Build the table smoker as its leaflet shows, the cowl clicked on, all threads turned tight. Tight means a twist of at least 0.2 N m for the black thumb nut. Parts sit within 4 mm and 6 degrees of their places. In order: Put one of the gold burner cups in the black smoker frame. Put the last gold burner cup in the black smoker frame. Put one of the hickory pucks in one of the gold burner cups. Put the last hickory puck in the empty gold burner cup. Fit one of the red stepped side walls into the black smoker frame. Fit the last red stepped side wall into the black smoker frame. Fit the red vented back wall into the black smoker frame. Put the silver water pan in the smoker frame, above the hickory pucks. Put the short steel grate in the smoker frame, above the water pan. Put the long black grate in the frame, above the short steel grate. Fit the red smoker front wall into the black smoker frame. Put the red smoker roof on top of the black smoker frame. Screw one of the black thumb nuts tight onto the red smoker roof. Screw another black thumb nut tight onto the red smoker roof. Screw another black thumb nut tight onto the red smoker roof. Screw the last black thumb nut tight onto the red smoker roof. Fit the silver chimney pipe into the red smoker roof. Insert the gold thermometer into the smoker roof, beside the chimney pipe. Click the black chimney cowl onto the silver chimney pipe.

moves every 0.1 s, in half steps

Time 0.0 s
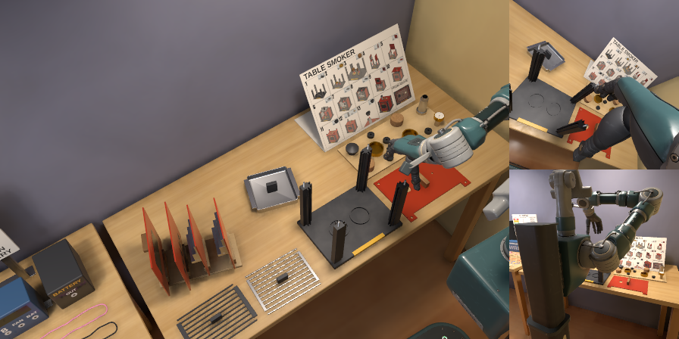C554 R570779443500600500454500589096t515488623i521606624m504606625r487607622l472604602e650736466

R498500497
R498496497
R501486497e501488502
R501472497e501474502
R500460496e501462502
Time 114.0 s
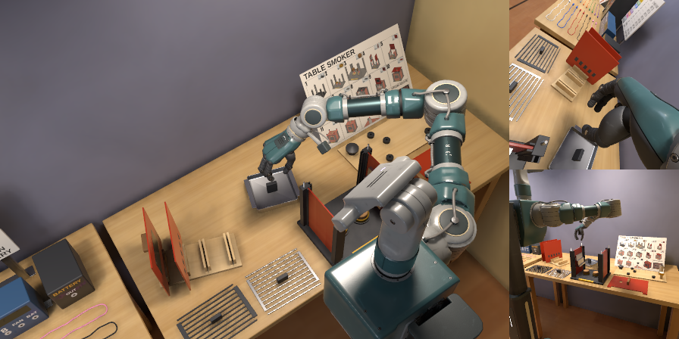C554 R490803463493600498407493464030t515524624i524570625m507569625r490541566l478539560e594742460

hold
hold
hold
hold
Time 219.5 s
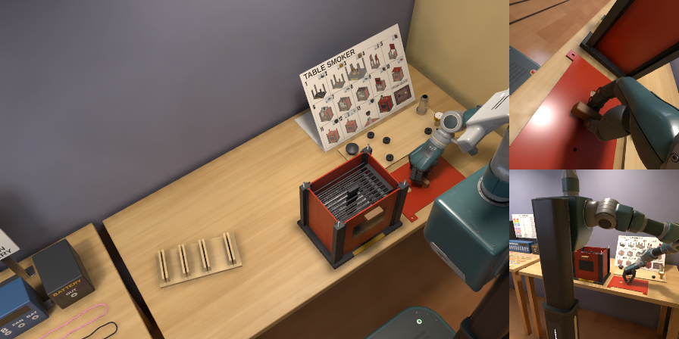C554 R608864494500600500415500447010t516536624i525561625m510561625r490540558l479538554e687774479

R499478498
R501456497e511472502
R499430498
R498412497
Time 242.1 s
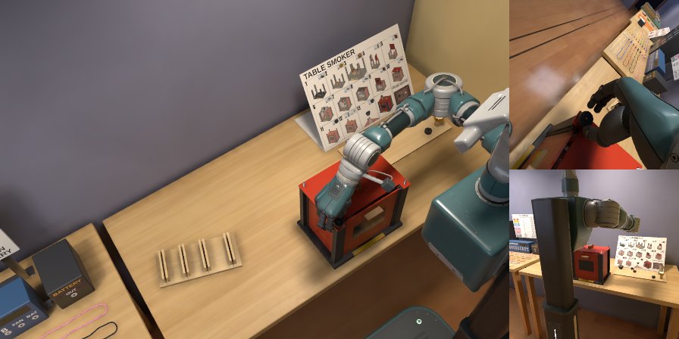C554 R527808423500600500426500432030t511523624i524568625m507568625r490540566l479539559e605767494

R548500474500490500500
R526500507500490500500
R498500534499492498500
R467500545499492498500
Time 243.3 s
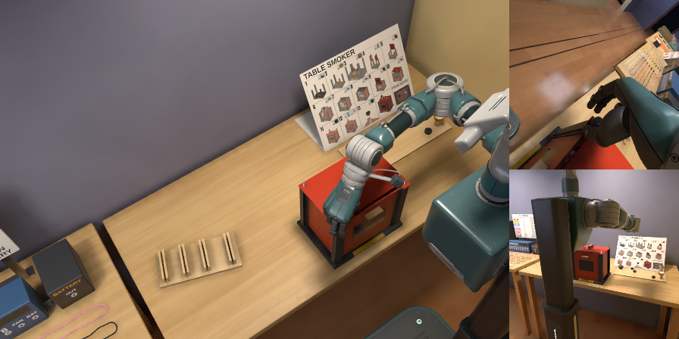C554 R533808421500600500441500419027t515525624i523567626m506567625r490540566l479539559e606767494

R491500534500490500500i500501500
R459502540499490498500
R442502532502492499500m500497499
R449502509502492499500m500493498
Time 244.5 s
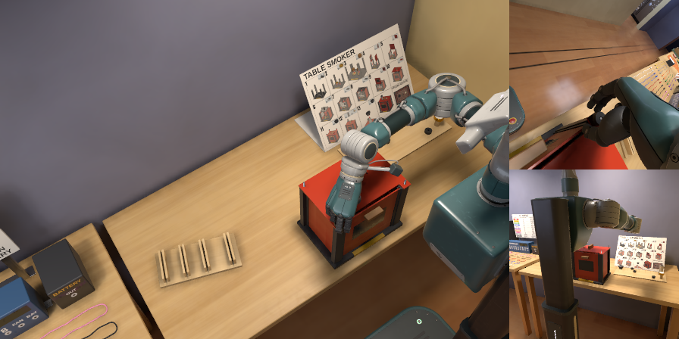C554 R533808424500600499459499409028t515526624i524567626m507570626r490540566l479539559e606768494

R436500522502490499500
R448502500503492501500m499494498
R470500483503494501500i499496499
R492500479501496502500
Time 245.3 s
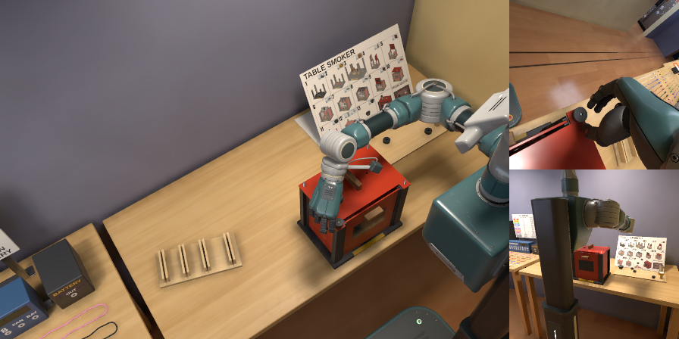C554 R523808425500600500465500406027t515526624i524567625m506568625r490540566l479539559e597768490

R526500486500496500500
R549500476500492500500
R559500484500490500500e531498516
R554500499500490500500
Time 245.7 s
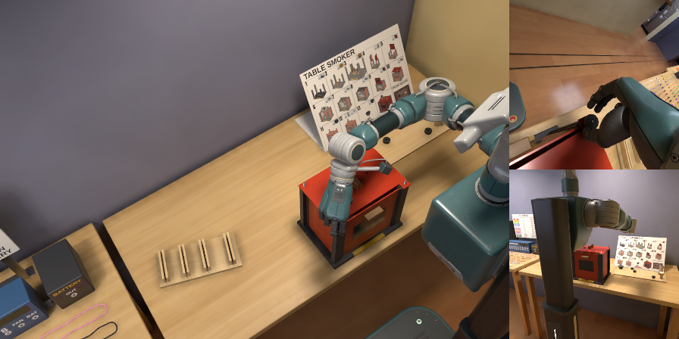C554 R531808422500600500470500405030t513523624i524567625m506568625r490540566l479539559e601768492

R519498519500490500500
R480500529499490498500
R447500522499492498500
R433500510502492499500m500497499
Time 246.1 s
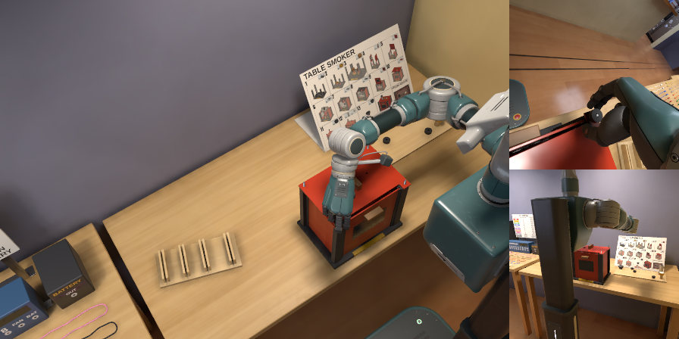C554 R530808426500600499476499403030t515526624i524568625m507573626r490540566l479539559e601768492

R448502493503492501500m499494499
R479500478501492502500
R525500468500492500500
R556498472500490500500
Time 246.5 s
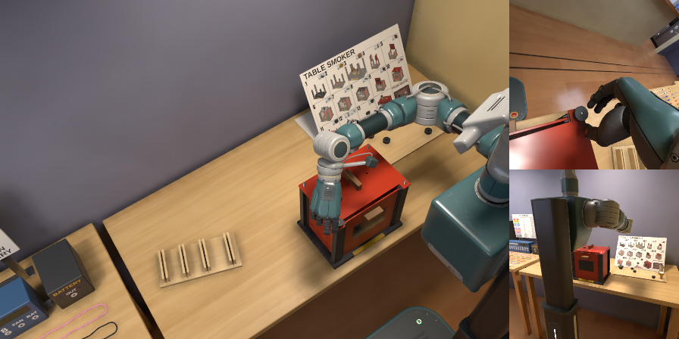C554 R525808423500600500482500402026t515526624i524568625m506567625r490540566l479539559e595768489

R561500492500490500500m500501500
R553500509500490500500e539498520
R514500522500492500500
R474500526500492500500
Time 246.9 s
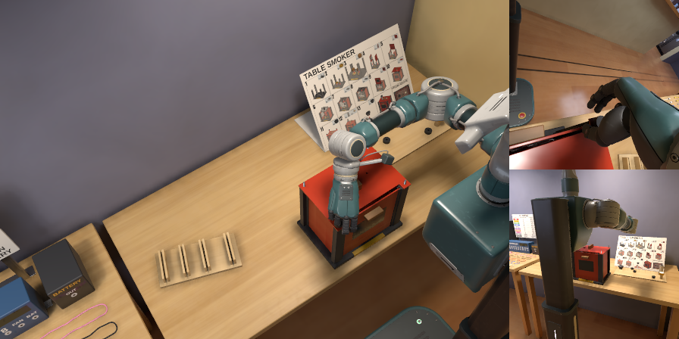C554 R535808425499600500489500401027t515526624i524568625m506568625r490540566l479539559e601768492

R445502514499490498500
R432502501502490499500m500497499
R452502483502492499500m500494498
R483500473501492502500
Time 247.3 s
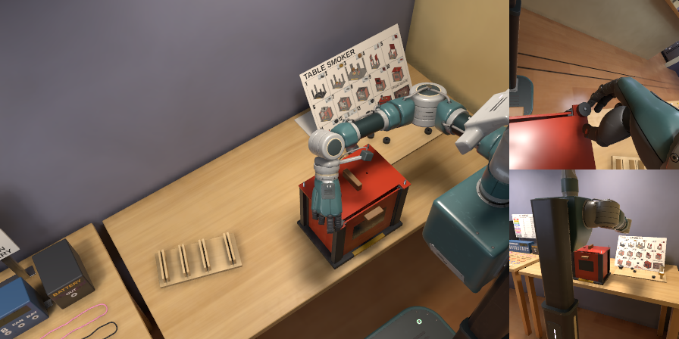C554 R524808425501600500496500400028t515526624i524569626m506568625r490540566l479539559e592768487

R528498473501492502500m500499500
R558498482501490502500m500500501
R563500502500492500500e541500524
R551500517499490498500
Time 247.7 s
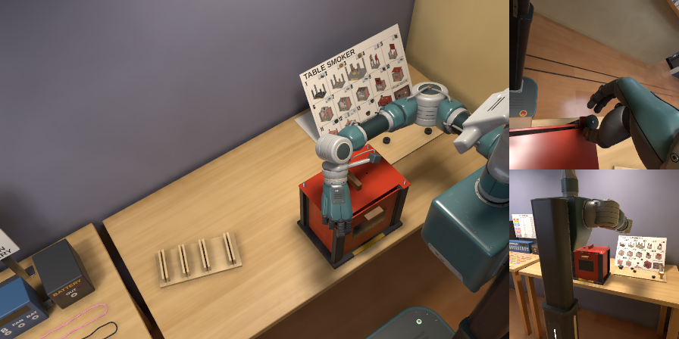C554 R532808423500600500503500400030t513523624i524568625m506568625r490540566l479539559e595769489

R511500524500490500500
R469500522500490500500
R441500504502492499500
R433500488502492499500
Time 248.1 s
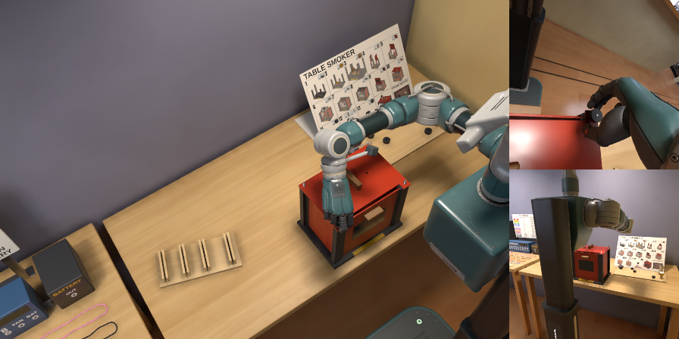C554 R529808426500600500510500400030t515526624i524568625m507573627r490540566l479539559e593768488

R454502477500492500500m499494498
R487500473501492502500
R531500478501492502500m500500499
R558498491501490502500m500501500e530500521
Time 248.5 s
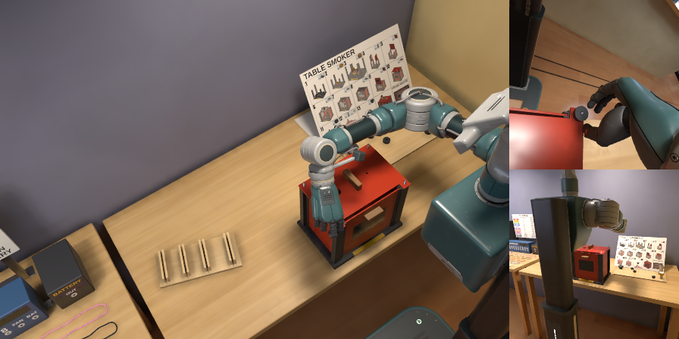C554 R525808422500600500516500401026t515526624i524568625m506567625r490540566l479539559e588768484

R562500512500490500500e542498528
R547500525499490498500
R507500526500492500500t503504500
R467500516500492500500t500501500
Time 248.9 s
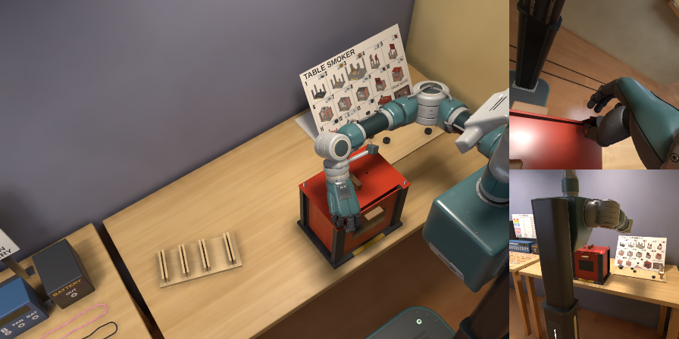C554 R534808427499600500522500403027t515526624i524568625m506568625r490540566l479539559e594768488

R442500494501490497500
R436500477502490499500e439478463
R459502469503492501500m499494499e456468476
R493500471501492502500m500498500e479478490
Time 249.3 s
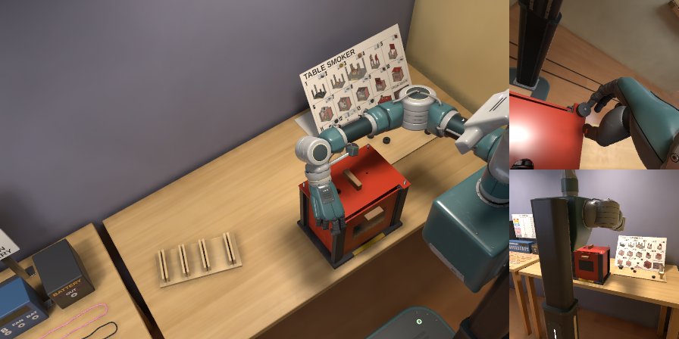C554 R524808424500600500529500404027t515526624i524569625m506568625r490540566l479539559e584764482

R535500485500492500500e511494510
R559498503500492500500e535504525
R557498523500492500500e543504530
R541500531500490500500t505503500e534500523
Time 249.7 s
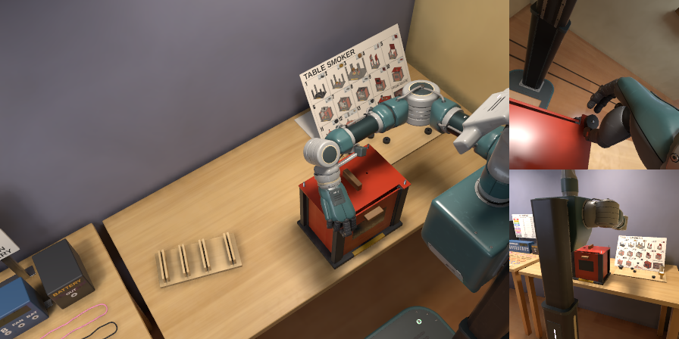C554 R532808424500600500535500406030t513523625i524568625m506568625r490540566l479539559e589764486

R502500525500490500500
R464500511500490500500t501501500
R442500487500490500500
R439500468500492500500
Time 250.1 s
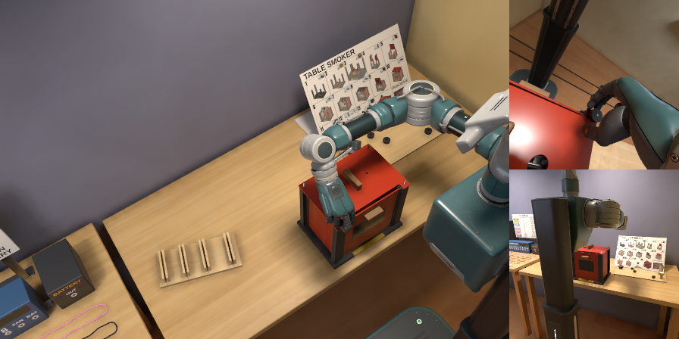C554 R529808427500600500542500409030t515526624i524568625m507573627r490540566l479539559e585763483

R465502463502492499500m499494498
R498502468501492502500
R537500488501492502500e516498514
R558498513501492502500m500501500e536496531
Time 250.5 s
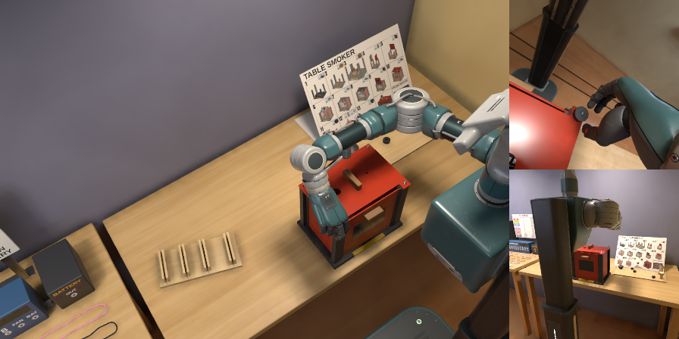C554 R526808421500600500548500412026t515526624i524568625m506567625r490540566l479539559e581764480

R552498533500492500500e539498532
R535500540499490498500
R497500525500490500500
R464500504500490500500
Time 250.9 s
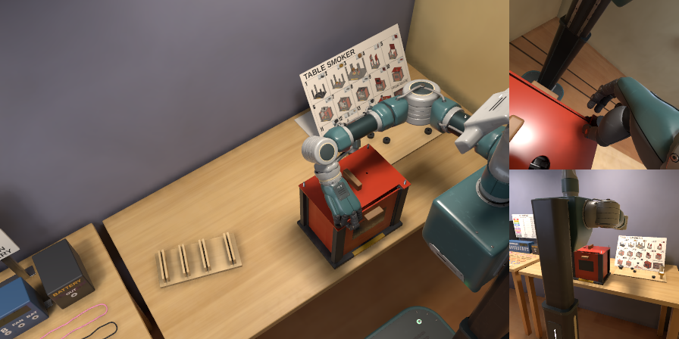C554 R533808428499600500553500415027t515526624i524568625m506568625r490540566l479539559e586763484

R446500475502490499500
R446500456502492499500
R470500457500492500500m499494499
R498500468501492502500e483498485
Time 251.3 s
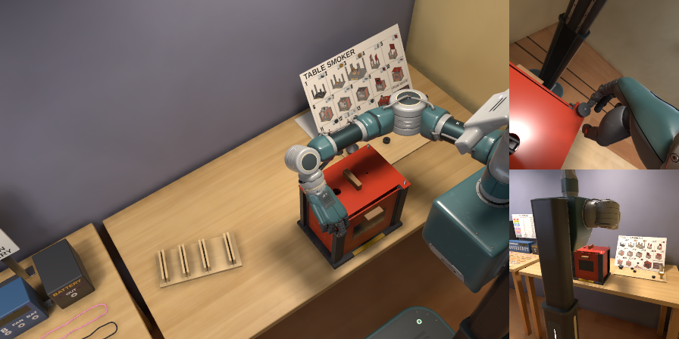C554 R524808422501600500559500419028t515526624i524569625m506568625r490540566l479539559e577763476

R513500483m500499500e496494498
hold
hold
hold
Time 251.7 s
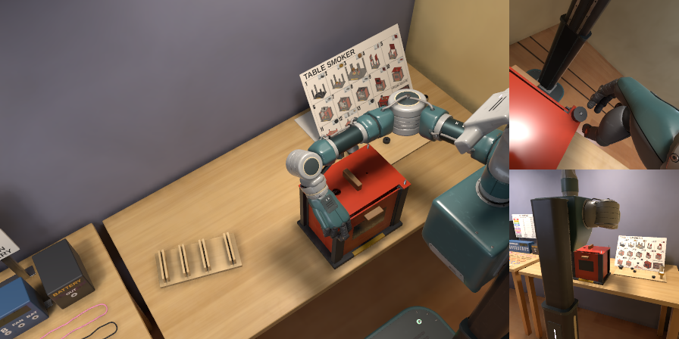C554 R525808420500600501561501421027t515526624i524568625m506567625r490540566l479539559e576762476

R526498512500496500500
R549498528500492500500
R547500544500492500500e537488536
R528500544499492498500e523472525
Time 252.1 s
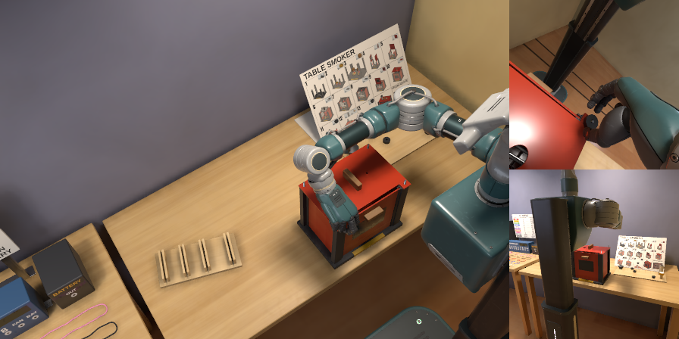C554 R532808425500600501564501423029t513523625i524568625m506567625r490540566l479539559e582762481

R493498523499490498500e496474500
R463500498500490500500e467488474
R449500468e453494459
R455502455
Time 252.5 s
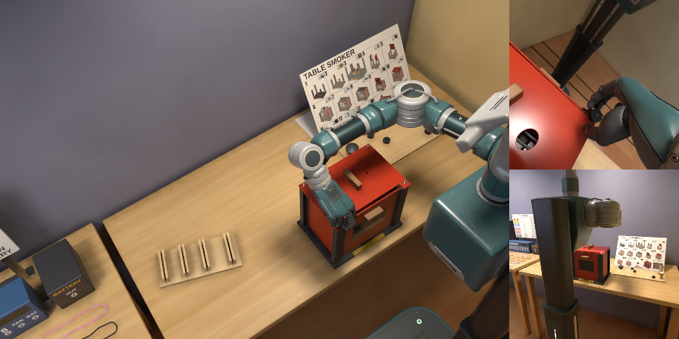C554 R528808426500600500569500427030t515526624i524568625m507573626r490540566l479539559e578758478

R486502474m499494499
R516500499
R525500510i499497499
Rm500501500
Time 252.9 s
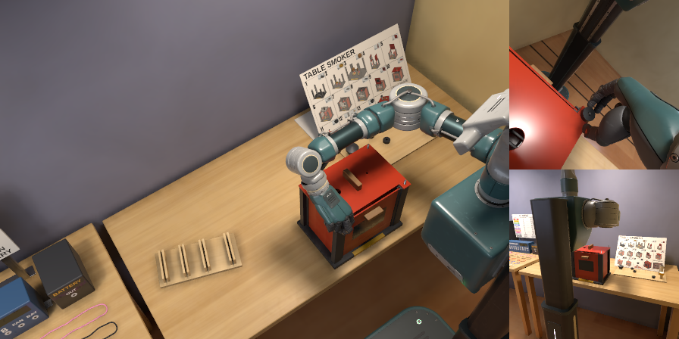C554 R528808424500600500568500427027t515526624i524568625m506567625r490540566l479539559e577759478

Ri500498500
R501498494i500500501
hold
R502500499t500503500i500498500m500497500
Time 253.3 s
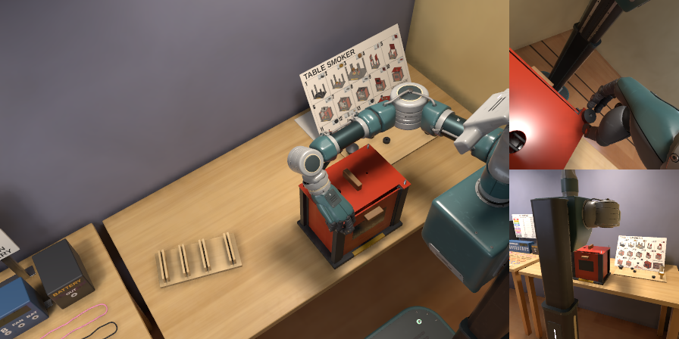C554 R528808424500600500568500427027t515526624i523567626m506568625r490540566l479539559e578759478

Rt500505500i500494500m500495500
R502500499t500505500i500494500m500495500
Rt500505500i500499500m500495500
Rt500507498i500494498m500497499
Rt502522492i498487495m500491495r500500497l500501498
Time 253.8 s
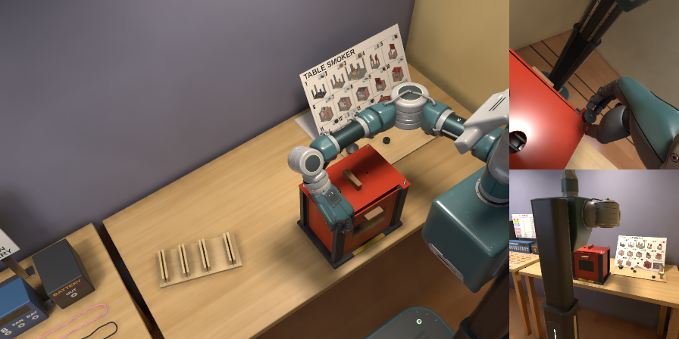C554 R528808424500600500568500427020t515529625i524565626m506563626r490540566l479539559e578759478

R501500497500502500500t503528489i498484495m500488494l501500497
R501500497500516500500t502526490r500500497l501501497
R502498499500530500500t502527489i497484495m499488495r500500497l501501497
R502498499500536500500r500500497e526502522
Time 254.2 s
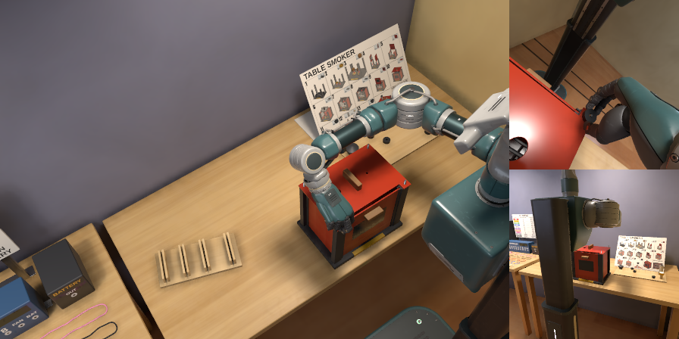C554 R528808424500600500560500420017t514531624i525563626m506563625r490540563l479540556e580759480

R501498497500538500500t504525490i497486495r500500497l500500498
R501498497500538500500t506524491m500489495r500500497l500500498
R500498496498538501500t507526490i497485495m500488495l500500498
R500498496498538501500t508528488i497484494m500487494r500501497l500501498e531498523
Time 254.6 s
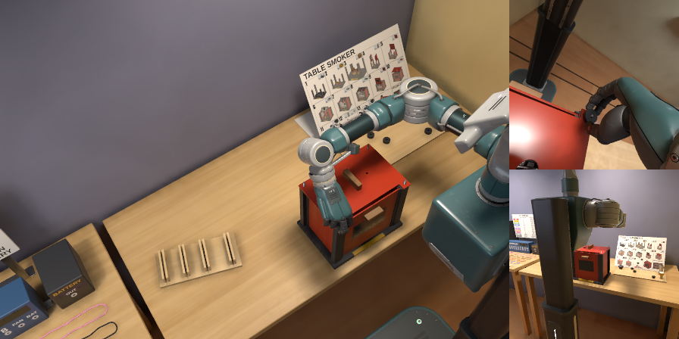C554 R529808424500600500537500407016t512532624i524562626m506562625r490540559l479540553e586760484

R499498498500538500500t508530487i497483494m499486494l500501498
R499498498500538500500t508529488i497484494m499487494
R501498497500538500500t509527489r499501499l500501499
R501498497500538500500i496485494m500489495
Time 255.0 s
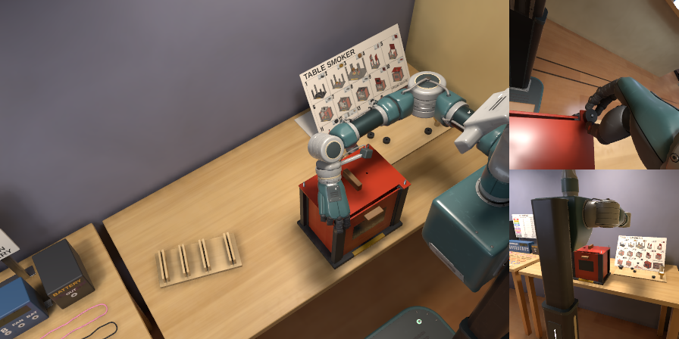C554 R529808425500600500510500401015t511532624i526562625m505562625r490541557l478541551e592760488

R501498497500538500500t510525490r499501499
R499498498500540500500i496486495r500501499e531490518
R499498498501538502500t511524491m501490496
R499498498501528502500
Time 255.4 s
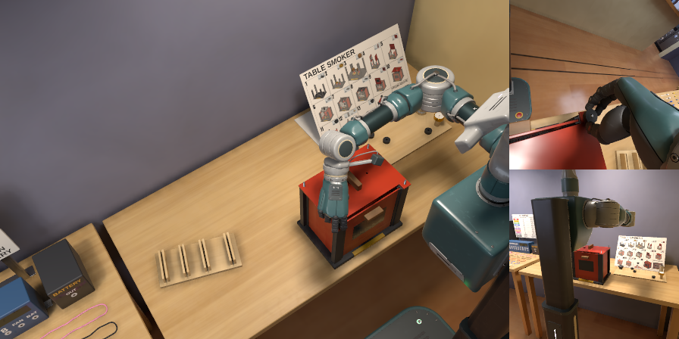C554 R529808425500600500483500401015t511532624i525562625m505562625r490542556l478542551e597758492

R499498498500518500500
R498500497500514500500t512523491
R498500497500514500500i496487495
R499498498500514500500t513522491
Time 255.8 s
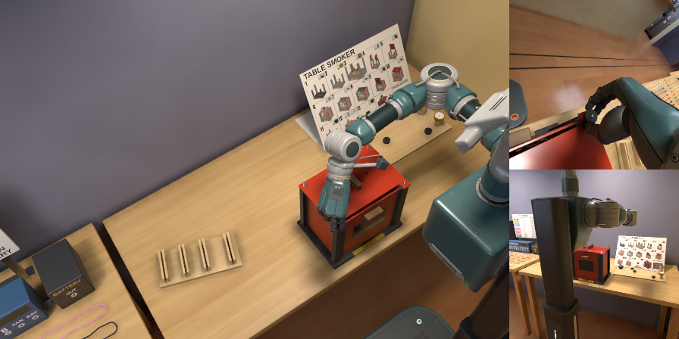C554 R529808425500600500472500404015t511532624i525562625m507563625r490543556l478542551e599757493

R499498498500514500500m499490495
R499500498500514500500t513522492
R499500498500514500500t513524491i496486495m499489495e508488505
R498498497501514502500t513526490i496485494m500488495
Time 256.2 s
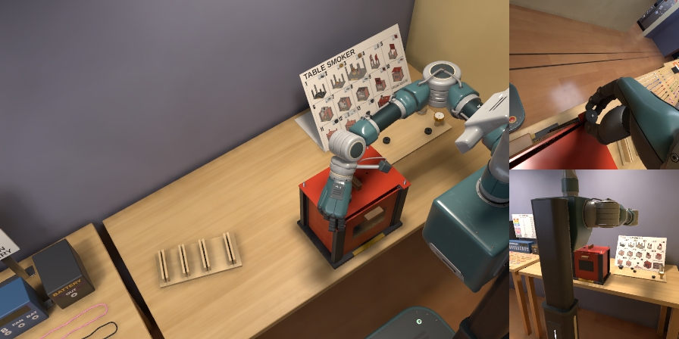C554 R529808425500600499464499407015t513532624i525562625m506563625r490543556l478542551e601756494

R498498497501514502500t512527489i496484494
R499500498500516500500t512527489
R499500498500516500500
R499500498500514500500
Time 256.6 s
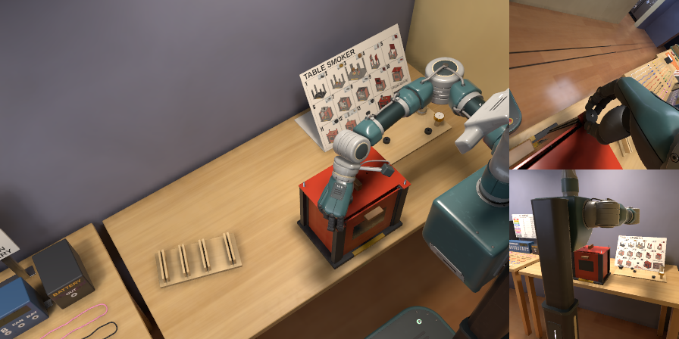C554 R529808425500600499455499411015t513532624i526562625m506563625r490543556l478542551e603754495

R499500498502514499500
R499500498502514499500t513526489i495484494m499487494
R499500498500514500500
R499500498500516500500
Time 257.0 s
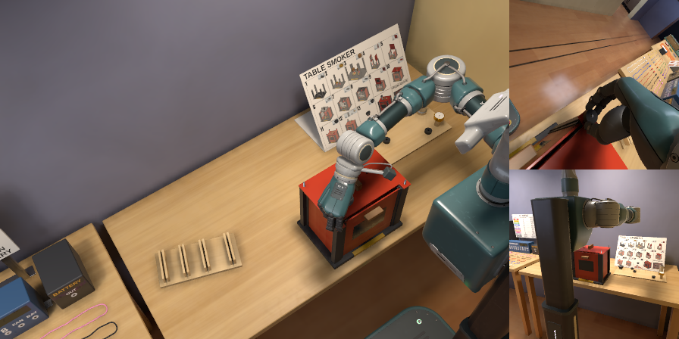C554 R529808424500600500447500415016t513532624i524562626m506563625r490543556l478542551e603753495

R499500498500516500500t514527489
R501500497500514500500
R501500497500514500500t514528488
R501500497500514500500e504482502
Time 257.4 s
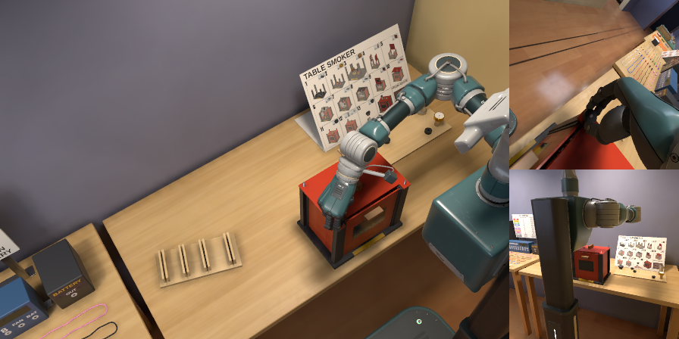C554 R529808425500600499439499420016t514532624i524563626m506562624r490543556l478542551e604752496

R501500497502514499500
R501500497502514499500
R501500497500516500500
R501500497500500500500
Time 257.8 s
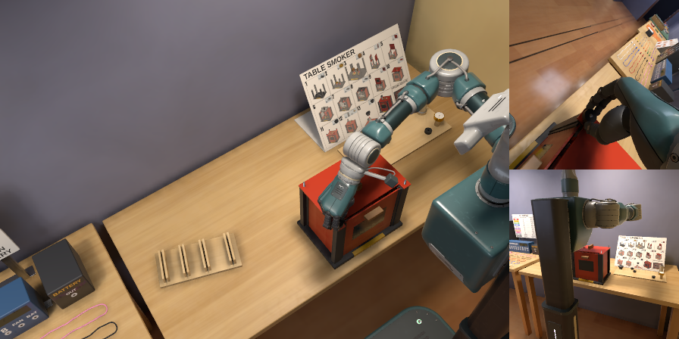C554 R529808425500600500432500426016t514532624i524563626m506562624r490543556l478542551e605749496

hold
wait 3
Rt513527489m499489496
R501498497t508513496i499492497m500495498
Rt500499500i500501500m501500500
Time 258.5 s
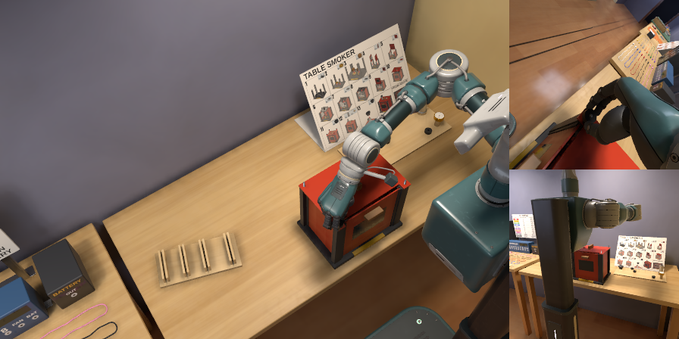C554 R529808425500600500435500424017t514531624i524563626m506562625r490543556l478542551e604749496

R501498497m500501500
R501496497t501498500i499501500m500501500
R501496497t501498500i500502500m500502500
R499496498t501497500i500503500m500503500
